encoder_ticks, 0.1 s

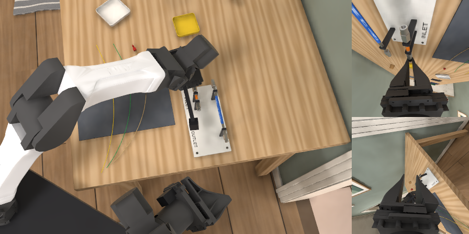R joints 65 7 129 27 153 -2, 309 -122 171, 86 -26 -43, -32 38 -87, 30. L joints 26 48 76 28 112 64, 570 86 67, 56 15 -81, -61 74 -28, 8. Camera 201 -80 912, 29 17 -94, 49 -87 -1
2792,2129,3517,2359,3791,2023,30,2341,2589,2913,2367,3328,2778,8

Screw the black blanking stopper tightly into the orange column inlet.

2792,2129,3517,2359,3791,2023,30,2321,2513,3113,2123,3267,2798,3
